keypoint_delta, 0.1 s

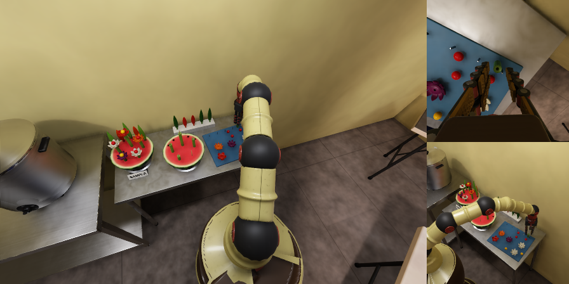R 178 903 852, 0 100 1, 62 -1 79, 31. Camera 983, 0 81 59, 100 0 0

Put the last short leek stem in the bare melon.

R500502500500500501500500501
